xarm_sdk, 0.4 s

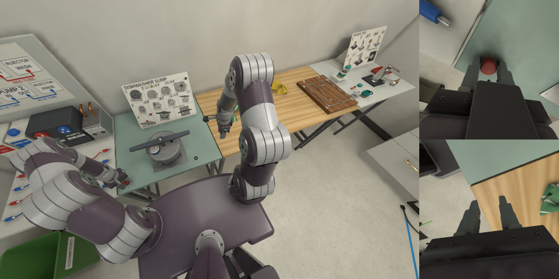R 383 -241 1020, -1 0 -100, 98 -17 -1, 37. L 360 363 867, 0 -1 -100, 42 -91 1, 36. Base. Camera 5 -23 1691, 47 -18 -86, -36 -93 0
right.set_servo_cartesian([383.5, -241.4, 1020.3, -179.6, 0.0, 80.1])
right.set_gripper_position(338)
left.set_servo_cartesian([359.5, 362.8, 866.8, 179.4, 0.2, 24.6])
left.set_gripper_position(323)
base.move(0.0, 0.0, 0.0)

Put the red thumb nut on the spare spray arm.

right.set_servo_cartesian([383.4, -241.5, 1020.3, -179.6, -0.1, 80.1])
left.set_servo_cartesian([359.9, 361.1, 872.3, 179.7, 0.0, 25.4])
left.set_gripper_position(174)
base.move(-0.1, 0.0, 0.0)
